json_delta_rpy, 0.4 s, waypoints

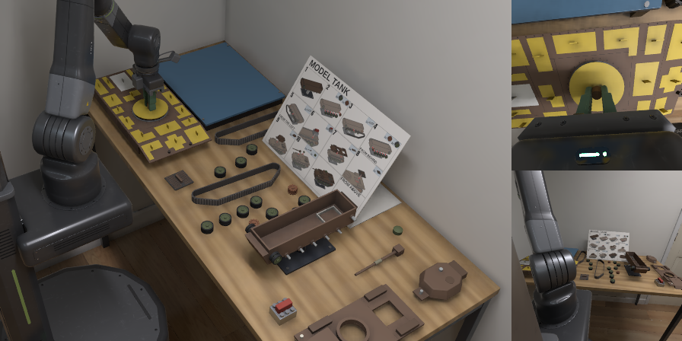R 388 195 887, 0 0 -100, -1 -100 0, 17. Base. Camera -297 -1261 2102, 44 59 -68, 83 -56 5

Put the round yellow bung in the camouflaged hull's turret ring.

{"arm": {"position": {"x": 0.2, "y": 0.0, "z": -10.0}, "grip": 0.00}, "base": {"forward": 0.0, "left": 0.2, "turn_left": 0.0}}
